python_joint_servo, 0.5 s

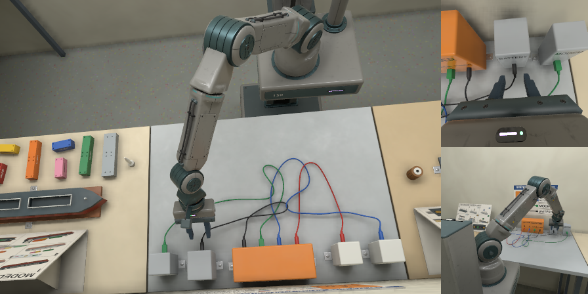R joints 47 44 17 88 21 25 123, 645 -339 88, 54 1 -84, 2 -100 0, 40. Torso joints 530. Base. Camera 770 -169 1155, -34 -9 -94, 3 99 -10
arm.servo_j([0.827, 0.761, 0.288, 1.537, 0.371, 0.429, 2.151])
arm.gripper.move(0.040)
torso.move(0.530)
base.move(0.000, 0.000, 0.000)

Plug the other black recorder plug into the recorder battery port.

arm.servo_j([1.085, 0.522, 0.424, 1.793, 0.473, 0.472, 1.980])
